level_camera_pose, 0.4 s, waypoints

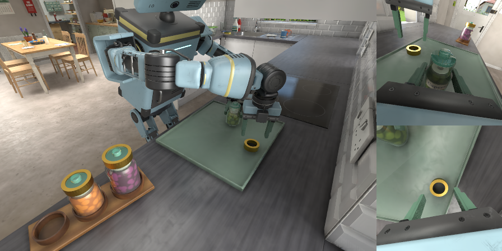R 232 397 515, 0 100 3, 98 0 -19, 70. L 193 414 684, -43 26 -87, -90 0 44, 59. Base. Camera 1381, -1 57 82, 100 2 0
R558599379500600503598500481070 L548603421457526413410500544059 B500500500

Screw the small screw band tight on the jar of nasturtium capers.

R557611379500600502598500482070 L548603421458526413410501544053
